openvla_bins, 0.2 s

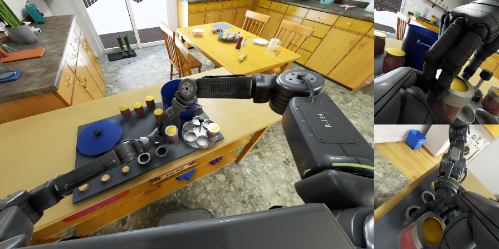R -68 25 555, 0 62 78, -89 36 -29, 49, tips 12 9 105, 19 71 105, 5 70 105, -8 36 47, -19 35 42. L -70 57 591, 88 20 42, 11 78 -61, 47, tips 13 -10 105, 20 -70 105, 5 -70 105, -8 -34 52, -17 -33 47. Base. Camera 582, 0 -62 -79

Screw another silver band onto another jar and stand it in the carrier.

128 128 128 129 145 150 107 128 128 128 128 128 128 128 128 128 128 128 128 128 128 128 129 128 128 128 119 117 102 128 135 130 128 125 129 128 125 129 128 128 127 128 128 128 128 128 128
